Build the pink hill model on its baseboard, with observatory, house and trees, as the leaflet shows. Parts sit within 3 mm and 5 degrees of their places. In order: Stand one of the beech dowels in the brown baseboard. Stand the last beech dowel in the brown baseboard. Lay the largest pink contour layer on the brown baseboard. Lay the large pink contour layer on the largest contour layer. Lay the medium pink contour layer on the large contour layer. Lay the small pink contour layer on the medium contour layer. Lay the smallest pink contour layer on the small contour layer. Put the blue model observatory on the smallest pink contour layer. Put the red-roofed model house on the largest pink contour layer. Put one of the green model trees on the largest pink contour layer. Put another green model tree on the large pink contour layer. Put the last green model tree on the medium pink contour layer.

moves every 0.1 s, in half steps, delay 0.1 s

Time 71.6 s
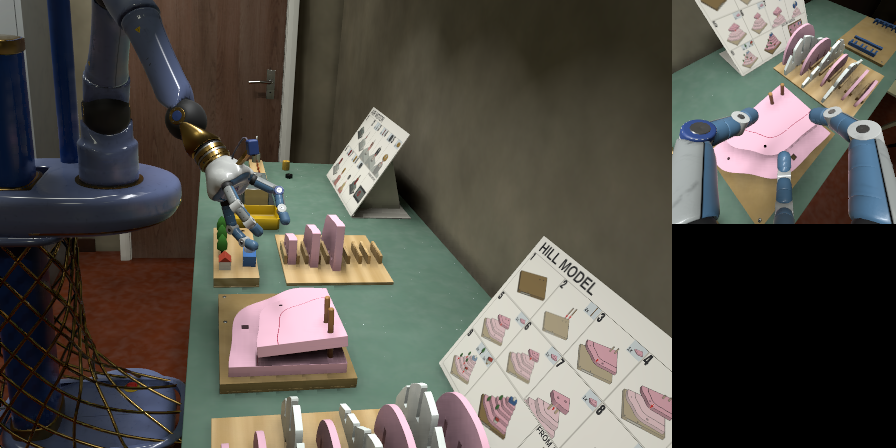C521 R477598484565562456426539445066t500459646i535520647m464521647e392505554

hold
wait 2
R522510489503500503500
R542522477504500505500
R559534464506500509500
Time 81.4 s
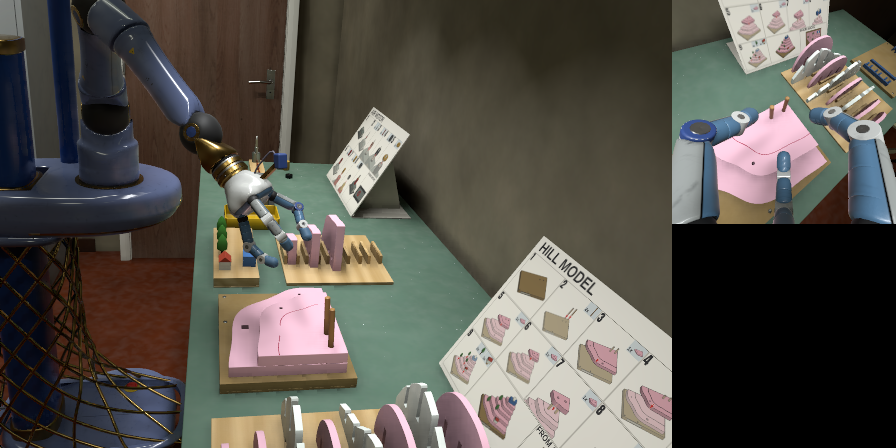C521 R485600480567562460432531433066t500459646i535520647m464520647e389510545

R460490525512518493500e486470536
R478494515507512497500e490484519
Re497494508
R501500502
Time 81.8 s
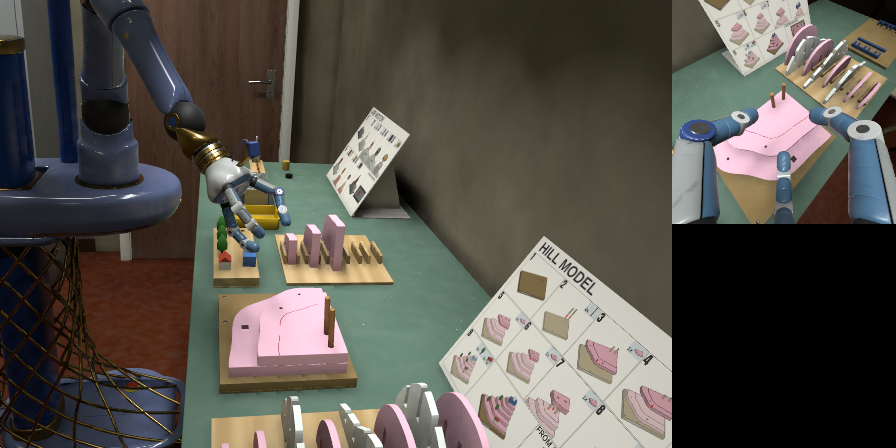C521 R477598484565562456426539445066t500459646i535520647m464520647e388506550

hold
hold
hold
hold
R507498523501496508500t500503500i497498500m504498499
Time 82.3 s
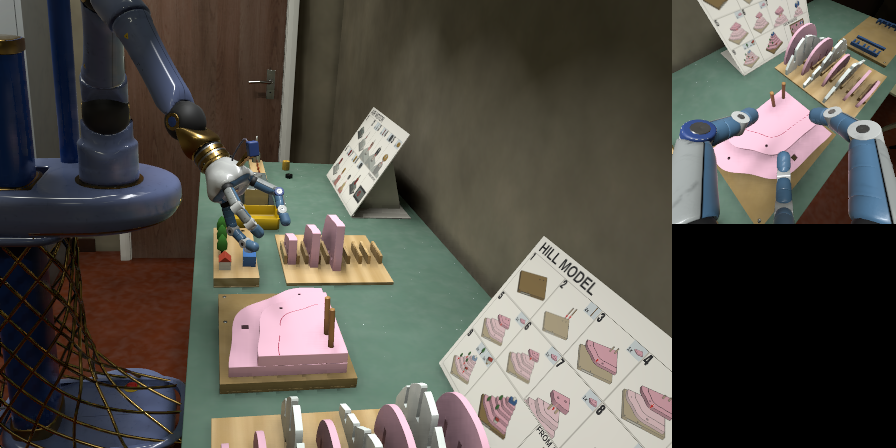C521 R477598484565562457426539445066t500459646i535520647m464520647e388506550

R515498548500492517500t500509500i496498500m505497499
R522498571498488527500t500505500i496498500m505498500
R525500585498484533500t500505500i496498500m504498500
R527498593497484536500t500503500i496497500m504498500
